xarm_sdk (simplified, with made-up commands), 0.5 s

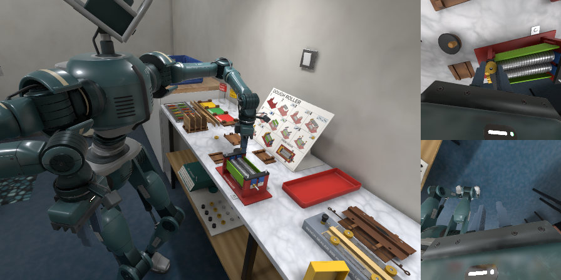R 269 -346 174, 0 1 -100, 26 -96 -1, 25. L 429 267 116, 0 0 -100, 39 -92 0, 24. Base. Camera 623 -551 597, -34 81 -48, 91 41 4
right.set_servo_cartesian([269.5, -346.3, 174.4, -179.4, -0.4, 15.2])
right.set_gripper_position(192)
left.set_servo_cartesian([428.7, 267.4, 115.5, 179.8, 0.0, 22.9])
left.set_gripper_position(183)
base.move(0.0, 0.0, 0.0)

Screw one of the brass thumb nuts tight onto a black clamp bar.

right.set_servo_cartesian([269.7, -346.3, 174.3, -179.4, -0.4, 15.2])
left.set_servo_cartesian([428.6, 267.3, 115.5, 180.1, -0.4, 7.1])
left.set_gripper_position(1)
base.move(0.1, 0.0, 0.0)
